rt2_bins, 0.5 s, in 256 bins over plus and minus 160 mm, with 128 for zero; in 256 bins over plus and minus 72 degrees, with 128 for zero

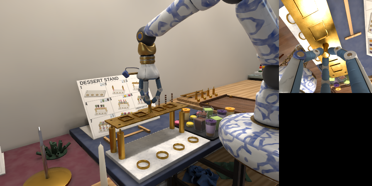R 423 276 199, -1 -1 -100, 59 -80 1, 15, tips 0 -14 146, 13 8 146, -14 8 146. Base. Camera -152 753 399, 78 -58 -22, -61 -79 -4

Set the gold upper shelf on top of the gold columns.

0 128 128 122 127 127 129 226 128 128 128 128 128 128 128 128 128 128 128 128
